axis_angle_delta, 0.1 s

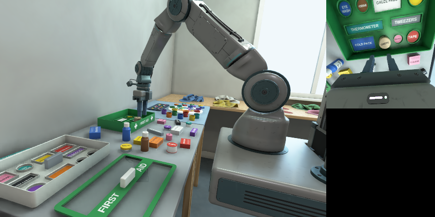R 560 -225 875, 0 0 -100, -8 -100 0, 36. Base. Camera 155 599 1097, 33 -92 -20, -94 -35 6

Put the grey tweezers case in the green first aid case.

position: -5.2 2.8 -0.8; rotation: 0.00 0.00 -1.00 7.5
base: 0.0 0.0 0.0
